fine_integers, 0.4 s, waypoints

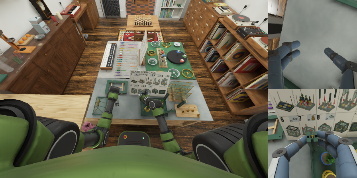R 509 -70 186, 76 -1 -65, 1 -100 2, 17, tips 0 -17 145, 12 17 146, -12 17 146. L 447 204 67, -33 -1 -94, 89 34 -31, 55, tips 0 36 145, 12 -36 147, -12 -36 146. Base. Camera 100 3 951, 51 3 -86, 5 -100 0
50881,-6987,18556,28446,243,13019,1665,0,-1678,14458,1152,1708,14558,-1151,1686,14594,44680,20449,6720,-16371,-23392,2868,5498,0,3642,14503,1152,-3564,14676,-1151,-3569,14635,0,0,0

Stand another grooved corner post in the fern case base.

50880,-6987,16807,28459,242,13020,179,0,-551,14043,1152,658,14189,-1151,528,14195,44669,20455,6724,-16369,-23392,2865,5517,0,3662,14506,1152,-3594,14680,-1151,-3556,14641,1,10,1
